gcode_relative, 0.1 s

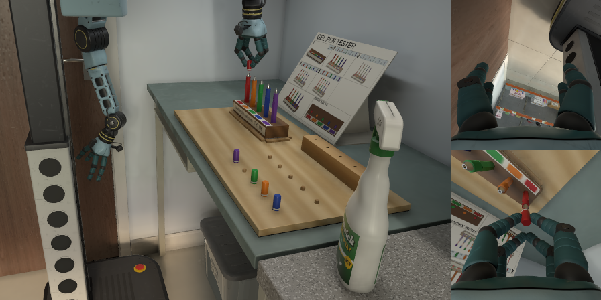R 504 -18 1100, 11 9 -99, -62 78 0, 9, tips 19 -12 131, 19 13 131, -19 6 130, -19 -5 130. L -20 284 642, -51 8 -86, 27 -93 -25, 112, tips 19 66 131, 19 -66 131, -19 -66 131, -19 66 131. Base. Camera 15 -1149 1323, 32 86 -40, 94 -32 5

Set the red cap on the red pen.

T1 G91 G1 X0.0 Y0.0 Z0.0 A0.0 B0.0 C0.0 S0.0
